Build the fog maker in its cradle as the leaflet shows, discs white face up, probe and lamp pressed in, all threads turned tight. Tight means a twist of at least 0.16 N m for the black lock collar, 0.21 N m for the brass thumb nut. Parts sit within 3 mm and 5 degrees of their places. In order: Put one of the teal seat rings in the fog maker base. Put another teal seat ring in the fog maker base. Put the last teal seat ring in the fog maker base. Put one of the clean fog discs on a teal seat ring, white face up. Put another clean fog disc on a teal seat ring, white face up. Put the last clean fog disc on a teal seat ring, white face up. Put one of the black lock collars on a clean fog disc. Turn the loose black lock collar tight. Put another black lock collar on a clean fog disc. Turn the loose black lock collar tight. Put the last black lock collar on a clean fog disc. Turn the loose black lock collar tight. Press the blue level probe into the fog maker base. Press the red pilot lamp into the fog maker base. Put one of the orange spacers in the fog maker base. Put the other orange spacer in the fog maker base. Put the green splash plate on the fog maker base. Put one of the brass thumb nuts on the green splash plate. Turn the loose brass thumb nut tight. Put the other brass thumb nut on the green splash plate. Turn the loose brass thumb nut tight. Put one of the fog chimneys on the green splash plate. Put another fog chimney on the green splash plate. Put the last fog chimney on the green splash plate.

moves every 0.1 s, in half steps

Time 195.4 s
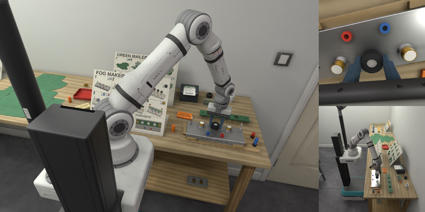C535 R578671454500600500407500538040e529539423

R501500498500530500500
hold
hold
R501498498500514500500
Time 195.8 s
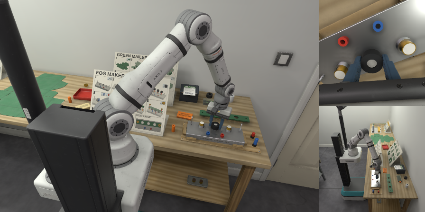C535 R578671454500600500413500550040e529539423

R501498498500526500500
R501498498500524500500
hold
R502500499
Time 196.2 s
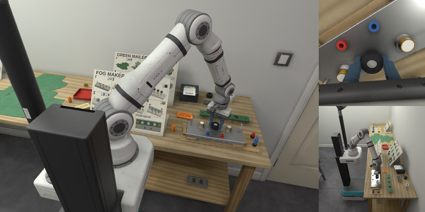C535 R578671454500600500419500559041e529539423

hold
hold
R502500499500504500510
R502500499500504500509
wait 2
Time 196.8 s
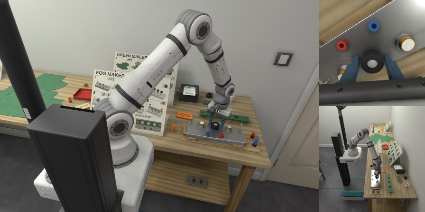C535 R578671454500600500420500560050e529540423

R500492500
R500478500
R494460500500498500500
R485446498500494500500
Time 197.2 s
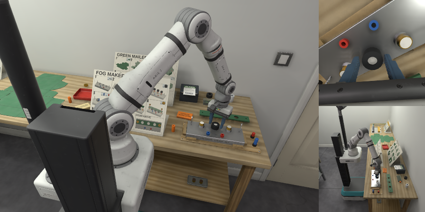C535 R578667454500600500420500560050e527537422

R460438497500486500512
R427436494500476500500
R398440494498466501500
R384444494498460501500
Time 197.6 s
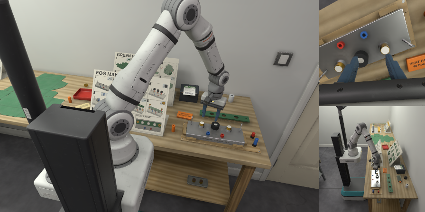C535 R568656453501600501414500550054e515526418

R379450497500454500500
R377454500500452500500
R376458502499448502500
R374460505499444502500
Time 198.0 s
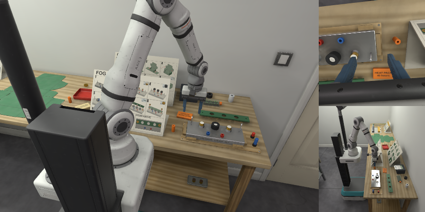C535 R544646452501600500402501521062e496515413

R376460509501440502500
R375462513501436502500
R374464518499432502500
R373468522499426502500
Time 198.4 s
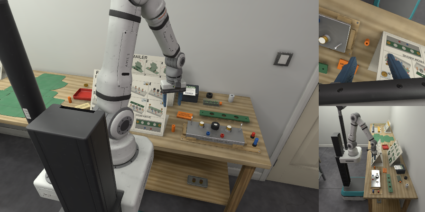C535 R516637455501600500404501473062e479509406

R374472524501422502500
R372478524501420502500
R372484524499418502500
R370490525499414502500
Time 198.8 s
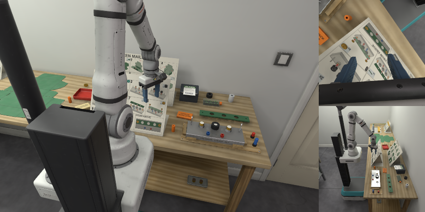C535 R490633459501600500432501427062e469506399

R369498523499412502500
R369506521501412502500
R371514521499412504500
R370520519499414504500
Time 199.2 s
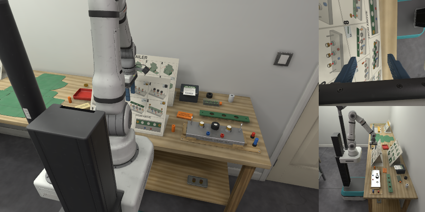C535 R464633463501600500486500401062e464506400

R370526519499416502500
R370532519501416502500
R373536520501418502500
R375538521499422504500
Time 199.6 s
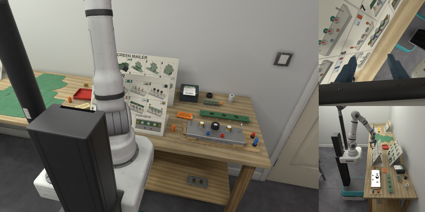C535 R442638466501600500536500407062e456509410

R375542521499428502500
R374544524499430502500
R374548526501434502500
R379552529501438502500
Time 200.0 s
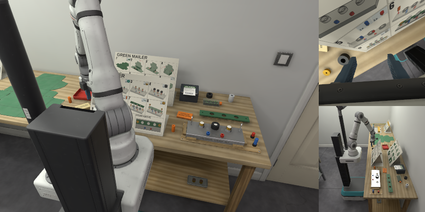C535 R417646470501600500576499435062e442515422

R385558529501442502500
R390564530501448502500
R408568527501458502500
R431570520501470502500
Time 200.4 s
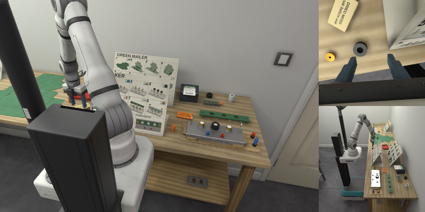C535 R393660476501600500596499471062e427526433

R458560514499482502500
R479546506501490502500
R492526502
R498512501
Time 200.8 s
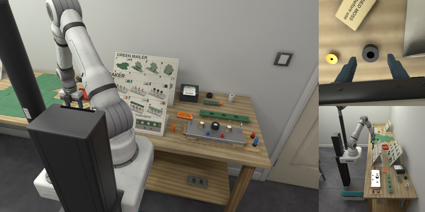C535 R388669477500600500598500480062e420533438

hold
hold
hold
R499512496
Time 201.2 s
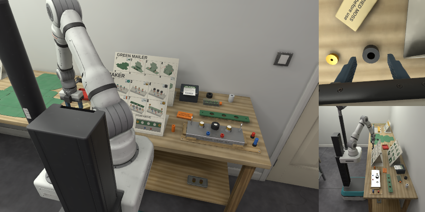C535 R387670478500600501598500480062e420533439

R496528495
R496542495
R495546497
R498540499
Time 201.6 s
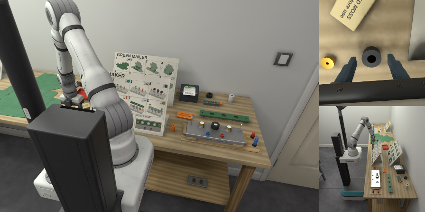C535 R387676477500600501598500480062e417538441

R498530499
R500516500
hold
hold
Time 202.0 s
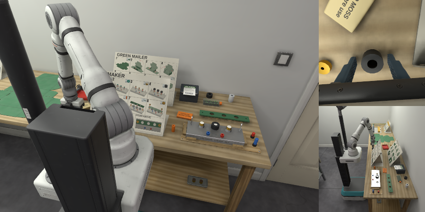C535 R386681477500600501598500480062e415540443

hold
R500500500500500500460
R500500500500500500460
R500500500500500500460
R501498498500500500460
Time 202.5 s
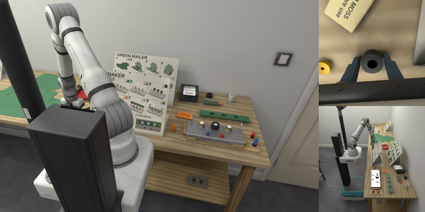C535 R386681477500600501598500480043e415540443

R501498498500500500460
R500500500500500500490
R500492500500500500490
R500478500500500500490
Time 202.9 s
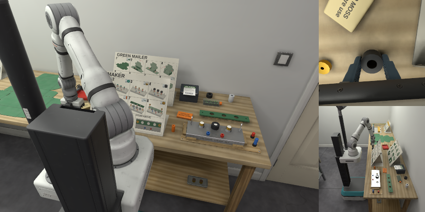C535 R387681477500600501598500480041e415540443

R509450495500496500500
R523424487500492500500
R545410477498486501500
R566412469498480501500
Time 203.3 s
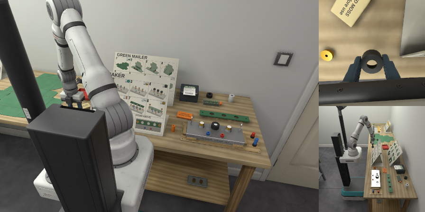C535 R391667474500600501599501485041e422530436

R581422464498474501500
R592432465499470498500
R599440467499466498500
R604446472499464498500
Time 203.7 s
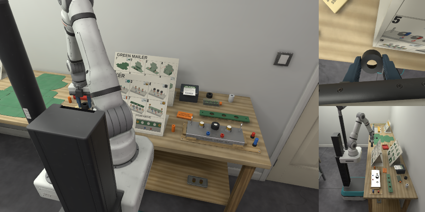C535 R409653468499600500600501505041e438517425

R608452479499462498500
R611458487499460498500
R610462493498458499500
R609466496498458499500
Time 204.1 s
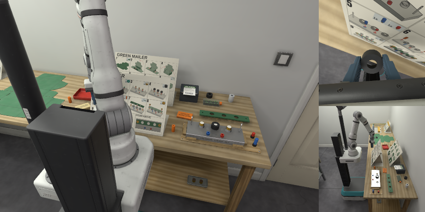C535 R430644465499600500595501532041e452510414

R608470498499458498500
R606474501502458499500
R604478501499458498500
R604480499499458498500
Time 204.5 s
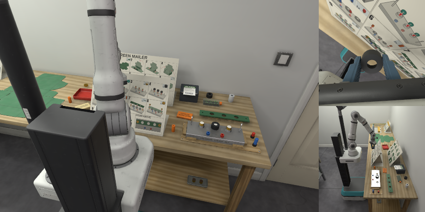C535 R449639464499600500584501555041e461508407

R601482496499458498500
R600484492499458498500
R599488490499458498500
R601492488499458498500
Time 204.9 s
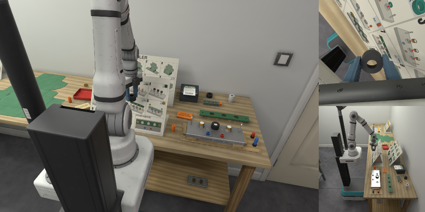C535 R469636463499600500564501576041e466507402

R599494482500458500500
R600496478500458500500
R599498476499458498500
R601504475499458498500
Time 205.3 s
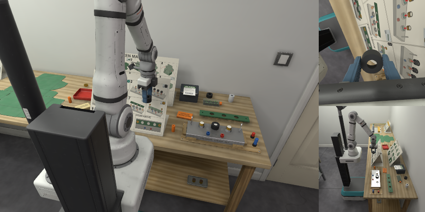C535 R489635459499600500540501592041e470507401

R604508476499458498500
R607512475500458500500
R610518479499458498500
R613524482499460498500
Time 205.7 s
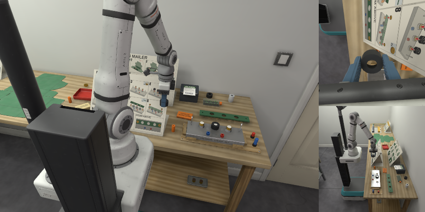C535 R509636454499600500512500599041e477508404

R616530490499460498500
R618536497500460500500
R616544504502462499500
R613550511501466498500
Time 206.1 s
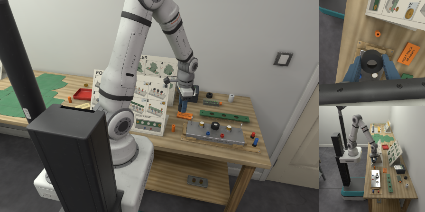C535 R532642452499600499484500599041e492513412

R610556514501468498500
R605564518499470498500
R590572518500476500500
R570574517500482500500
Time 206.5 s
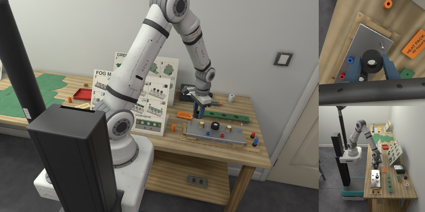C535 R555656456499600499462500592041e510524420

R545566512501488498500
R523548506
R509528504
R502512501
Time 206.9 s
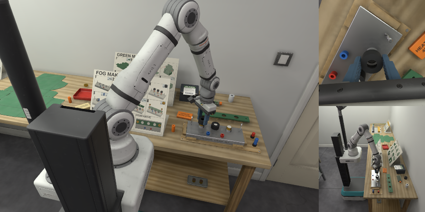C535 R561666457500600500457500590041e518531425

hold
hold
hold
R500508500
R499514498501498502500
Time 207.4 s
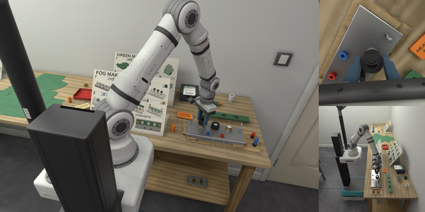C535 R561666457500600500457500590041e518532425

R499518498
R500514500500500500500
hold
hold
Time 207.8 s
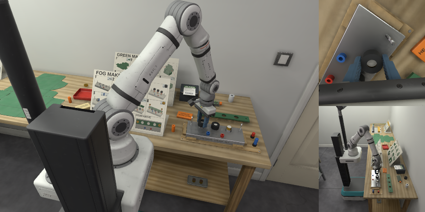C535 R561669457500600500456500590041e520533426

R500502500500546500500
R500502500500590500500
R500502500498616501500
R500502500498618501500
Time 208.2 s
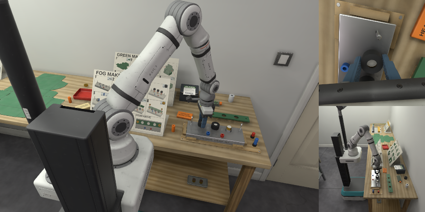C535 R561669457500600501504499600041e520533426

R500502500498618499500
R500502500498616499500
R500502500498616501500
R500502500498618501500
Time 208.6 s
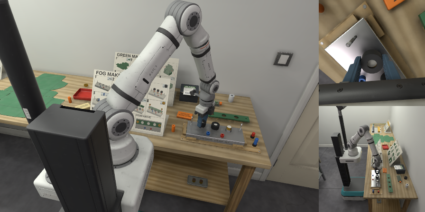C535 R561670457500600501575499566041e520533426

R500502500498618501500
R500502500498618501500
R500502500498616501500
R500502500498616501500
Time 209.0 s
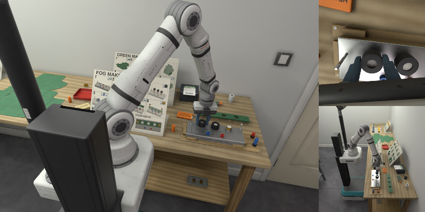C535 R561670457500600501600500501041e520533426

R500502500498616501500
R500502500499618502500
R500502500499618502500
R500502500498618501500
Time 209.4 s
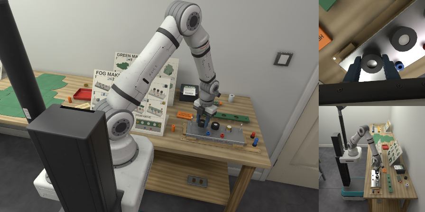C535 R561670457500600500562500421041e520534426

R500502500498616501500
R500502500500616500500
R500502500500618500500
R500502500498618501500
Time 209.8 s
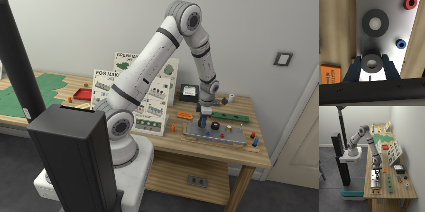C535 R561670457500600500496500400041e520534426

R500502500498618501500
R500502500500616500500
R500502500498616501500
R500502500498618501500
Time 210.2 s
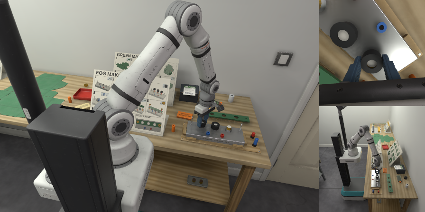C535 R561670457500600500419500442041e520534426

R500502500498618501500
R500502500498616501500
R500502500498616501500
R500502500498614501500
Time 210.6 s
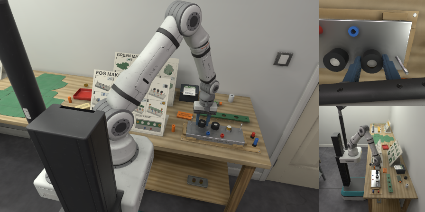C535 R561670457500600500402500519041e520534426

R500502500498598501500
R500502500498574501500
R500502500500542500500
hold
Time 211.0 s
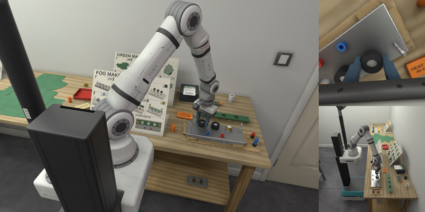C535 R561670457500600501425500567041e520534426

hold
hold
R500502500500498500510
R500502500498498501508
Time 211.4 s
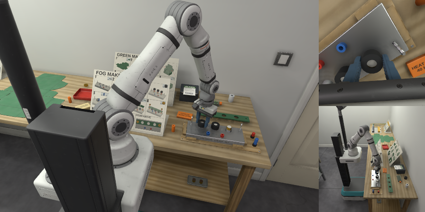C535 R561670457500600500426500567045e520534426

hold
R500500500500500500500
R500498500502476499500
R500498500500434500500
